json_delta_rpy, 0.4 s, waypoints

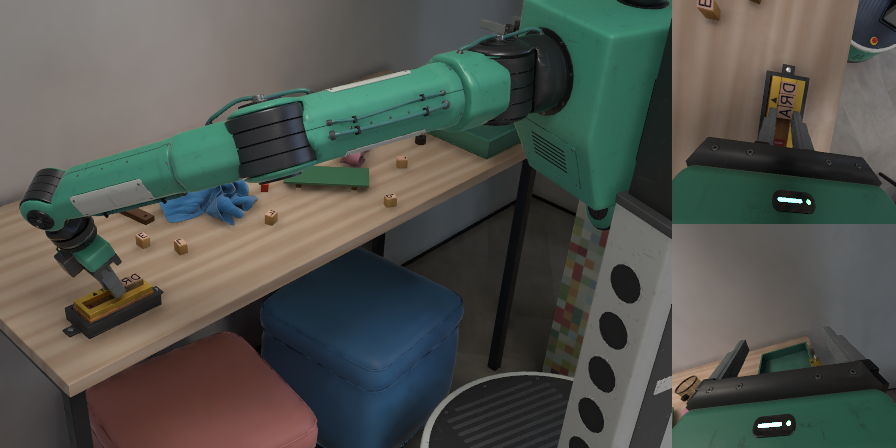R 635 -205 995, 96 27 -7, 26 -96 -14, 110. L 276 820 797, 10 -37 -92, -96 -28 1, 21. Base. Camera -898 1063 1648, 74 -41 -53, -47 -88 4

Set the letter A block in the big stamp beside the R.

{"right": {"position": {"x": -0.2, "y": 0.1, "z": 0.1}}, "left": {"position": {"x": 0.4, "y": -0.4, "z": -1.4}, "rotation": {"roll": 0.8, "pitch": -0.1, "yaw": 0.5}, "grip": 0.38}, "base": {"forward": -0.1, "left": -0.1, "turn_left": 0.0}}
